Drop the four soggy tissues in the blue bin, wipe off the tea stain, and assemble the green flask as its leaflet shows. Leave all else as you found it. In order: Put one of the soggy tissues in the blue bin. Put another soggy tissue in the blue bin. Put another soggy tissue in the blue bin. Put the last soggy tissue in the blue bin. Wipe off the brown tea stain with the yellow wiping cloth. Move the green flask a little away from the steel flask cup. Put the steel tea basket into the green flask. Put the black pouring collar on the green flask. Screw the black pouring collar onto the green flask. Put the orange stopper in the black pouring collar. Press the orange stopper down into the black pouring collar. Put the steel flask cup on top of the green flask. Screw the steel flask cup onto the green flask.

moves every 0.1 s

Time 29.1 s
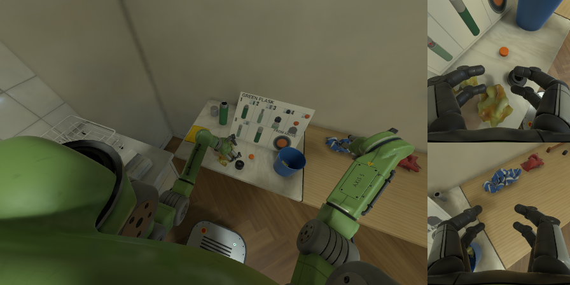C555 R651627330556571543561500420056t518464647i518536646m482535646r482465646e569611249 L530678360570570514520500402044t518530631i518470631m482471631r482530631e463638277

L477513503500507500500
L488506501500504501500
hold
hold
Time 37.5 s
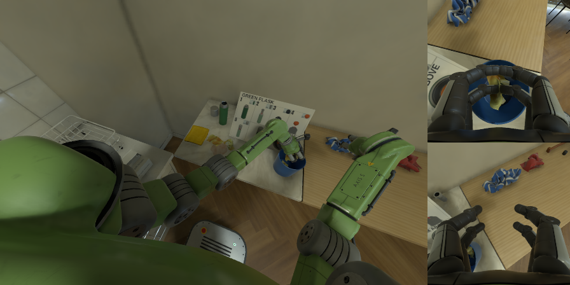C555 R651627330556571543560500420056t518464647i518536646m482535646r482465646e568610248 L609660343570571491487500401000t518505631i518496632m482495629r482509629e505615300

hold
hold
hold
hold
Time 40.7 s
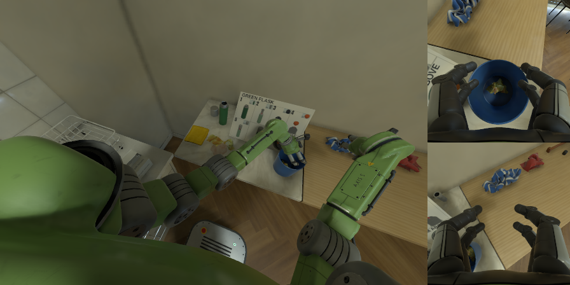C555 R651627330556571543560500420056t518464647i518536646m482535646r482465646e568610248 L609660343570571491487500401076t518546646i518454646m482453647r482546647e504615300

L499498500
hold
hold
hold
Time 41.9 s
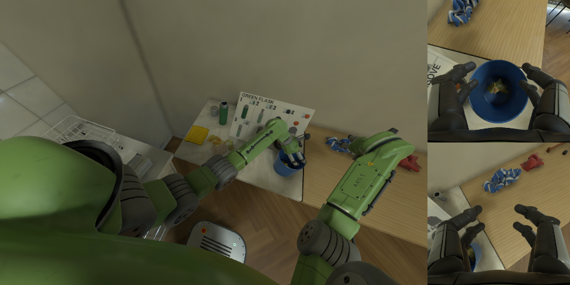C555 R651627330556571543560500420056t518464647i518536646m482535646r482465646e568610248 L608659343570571491487500401080t518548646i518452646m482453647r482548647e504615300

L489499504500498500500t500495499i500505499m500504499r500496500
L477499509500495500500t500490492i500510491m500510491r500491492
L465499516500492499500t500488488i500513487m500512487r500489489
L457499520500490499500t500488486i500512486m500512486r500488485
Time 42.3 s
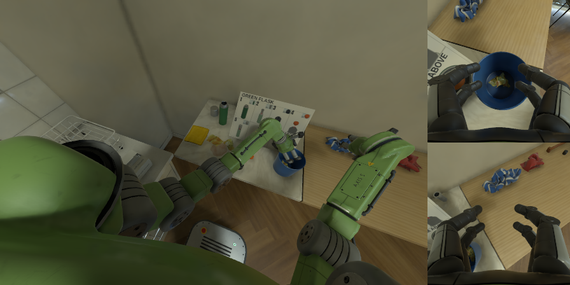C555 R650627330556571543560500420056t518464647i518536646m482535646r482465646e568610248 L600659347570571496494500400058t518538639i518463639m482463639r482538640e498619299

L452499523500489500500t500491495i500503501m500502501r500497501
L450499524500489500500t500492500i500512499m500512499r500486499
L451500524500489500500t500505504i500502497m500502497r500497496
L451502524500488501500t500505498i500499494m500499494r500501493
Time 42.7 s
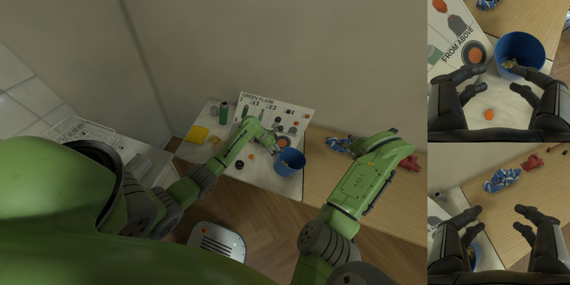C555 R651627330556571543561500420056t518464647i518536646m482535646r482465646e568610248 L581659357571570507510500400040t518529635i518474634m482473634r482527635e486625295

L450502524500488501500t500501496i500496497m500497497r500504496
L450504524500488500500r500501498
L450506524500489500500
L451508524500489500500t500499499
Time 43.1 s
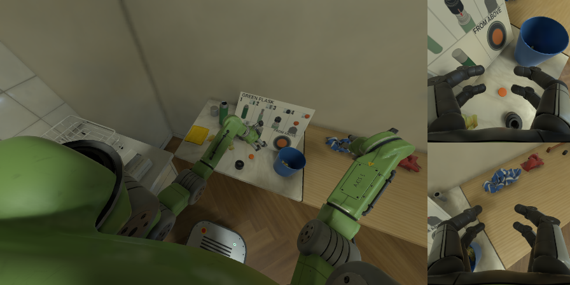C555 R651627330556571543561500420056t518464647i518536646m482535646r482465646e568610248 L561661368568571518526500403045t518530631i518470631m482470631r482530630e477629292

L451509524501488500500
L452512523501488501500
L453514523500489501500
L453515523500489500500
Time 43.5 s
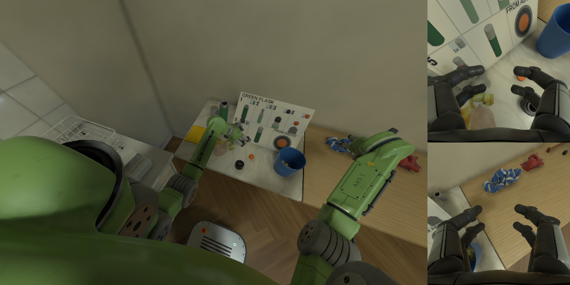C555 R651627330556571543560500420056t518464647i518536646m482535646r482465646e568610248 L541666379564571529541500409044t518530631i518470631m482470631r482530630e470631290

L453517522500489500500
L454518522500488500500
L454518522501488500500
L454518522501489501500
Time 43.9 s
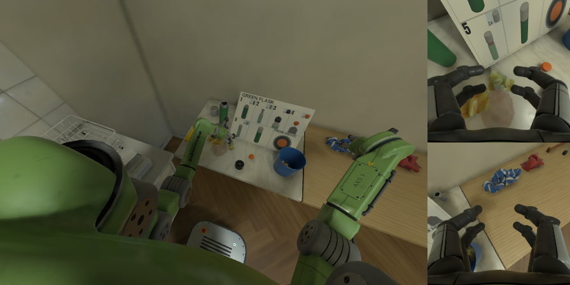C555 R651627330556571543560500420056t518464647i518536646m482535646r482465646e568610248 L522673388559570539556499417044t518530631i518470631m482470631r482530630e465633289

L456517521500490501500
L460516520500490500500
L469513515500492500500
L478508510501494501500
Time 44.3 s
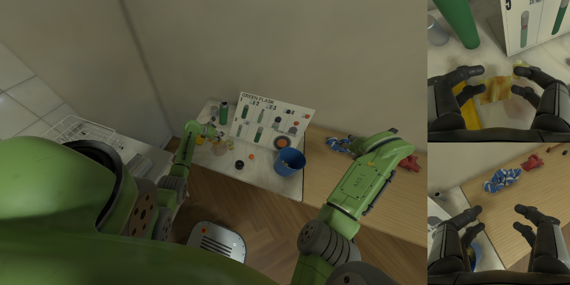C555 R651627330556571543560500420056t518464647i518536646m482535646r482465646e569610248 L505680397554571546566499425044t518530631i518470631m482470631r482530630e462634291

L489503504
hold
hold
hold
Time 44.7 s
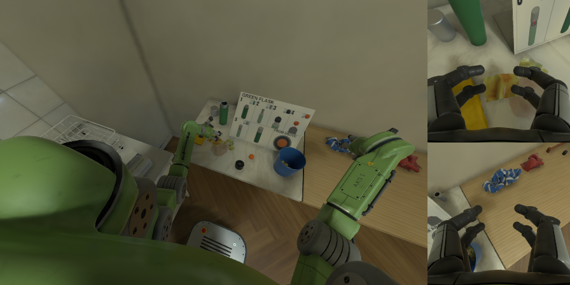C555 R651627330556571543560500420056t518464647i518536646m482535646r482465646e568610248 L503681398552571548568500426044t518530631i518470631m482470631r482530630e461634291

hold
hold
L500500499
hold
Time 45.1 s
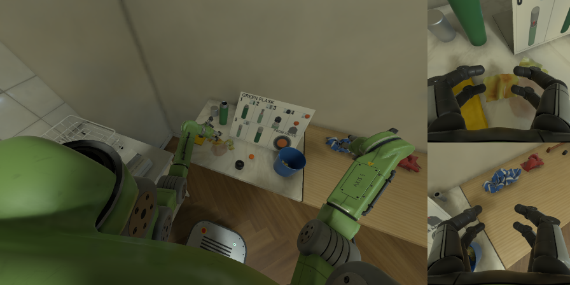C555 R651627330556571543560500420056t518464647i518536646m482535646r482465646e569610248 L503681398552571548568500427044t518530631i518470631m482470631r482530630e461634291

hold
hold
L501509499
L503519498
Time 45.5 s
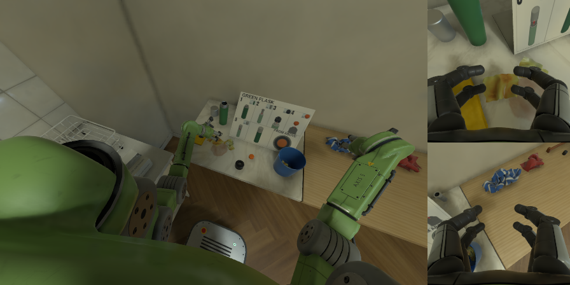C555 R651627330556571543560500420056t518464647i518536646m482535646r482465646e568610248 L503683398552571548568500427044t518530631i518470631m482470631r482530630e461634291

L503525497
L502523497
L501520497
L501516498
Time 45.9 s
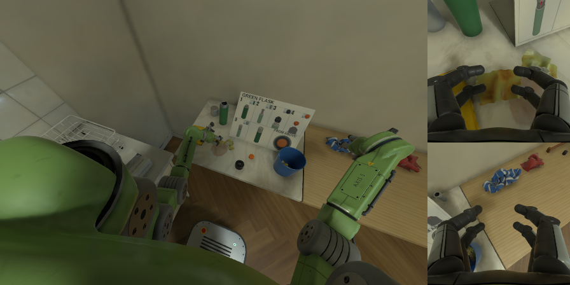C555 R651627330556571543560500420056t518464647i518536646m482535646r482465646e568610248 L504693397552571548568500426044t518530631i518470631m482470631r482530630e462636291

L500513499
L500511499
L499507499
hold
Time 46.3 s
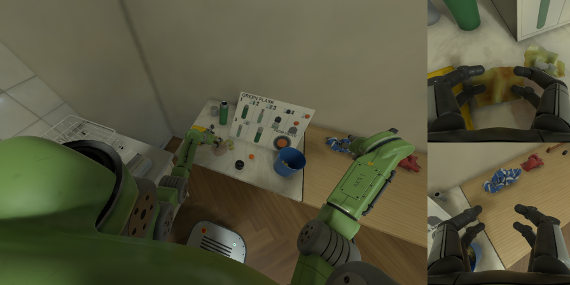C555 R651627330556571543560500420056t518464647i518536646m482535646r482465646e568610248 L504697398552571548568501426044t518530631i518470631m482471631r482530630e462636292

Lm500499500
Lr500500501
Lt500496500i500503500m500503500r500498501
Lt500494500i500505500m500505500r500495501
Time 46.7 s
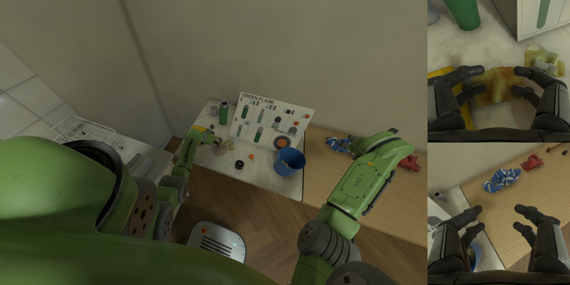C555 R651627330556571543560500420056t518464647i518536646m482535646r482465646e568610248 L504697398552571548568501427043t518529631i518470631m482471630r482530630e462636293

L499502499i500505500
Lt500497500i500505500m500505500r500495500
Li500505500m500505500r500495500
Lt500498500i500505500m500505500r500495500
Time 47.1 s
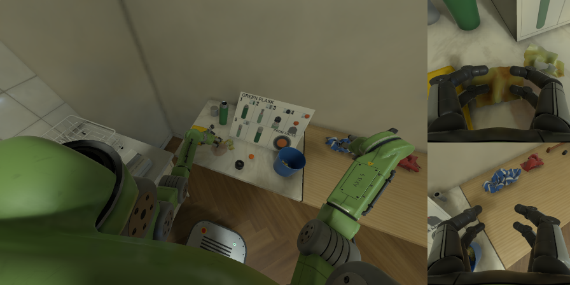C555 R651627330556571543560500420056t518464647i518536646m482535646r482465646e568610249 L504697398552571548568500427031t518524631i518477631m482477630r482527630e462636293

Lt500498500i500505500m500505500r500495500
Lt500497500i500505500m500505500r500495500
Lt500497500i500505500m500505500
Lt500497500i500505500m500505501r500496501
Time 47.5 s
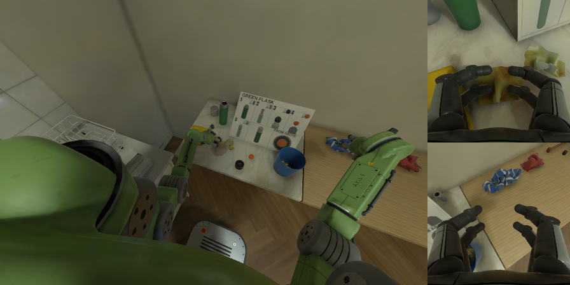C555 R651627330556571543560500420056t518464647i518536646m482535646r482465646e569610248 L504697398552571548568500427022t518521631i518483631m482482630r482522630e462636293

Lt500497500i500505500m500504501r500496501
Lt500496500i500505500m500505501r500496501
Lt500496500i500505500m500505500r500495500
Lt500496500i500505500m500505500r500495500
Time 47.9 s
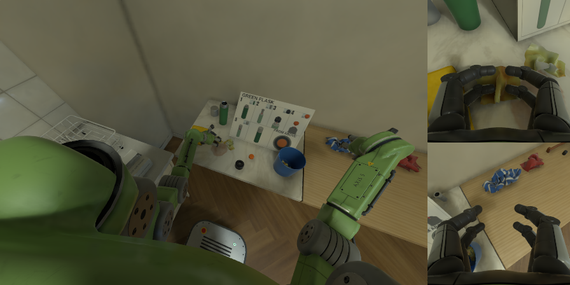C555 R651627330556571543560500420056t518464647i518536646m482535646r482465646e569610249 L504697398552571548568501427012t518516631i518489631m482487631r482519631e462636293

Lt500496500i500505500m500505500r500495500
Lt500496500i500505500m500505500r500495500
Lt500496500i500505500m500505500r500495500
Lt500496500i500505500m500505500r500495500
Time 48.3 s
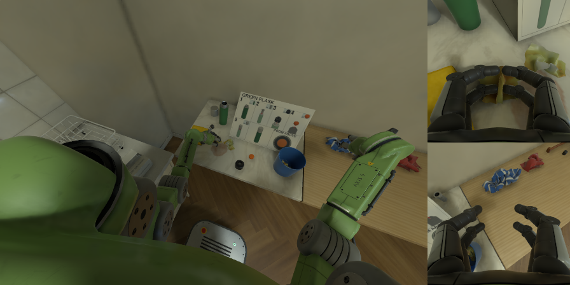C555 R651627330556571543560500420056t518464647i518536646m482535646r482465646e569610248 L504697398552571548568501427001t518511631i518494631m482493630r482513630e462636293

Lt500496500i500505500m500505501r500495501
Lt500495500i500504500m500505501r500496501
Lt500495499i500504499m500505500r500495500
Lt500494498m500500499r500499499
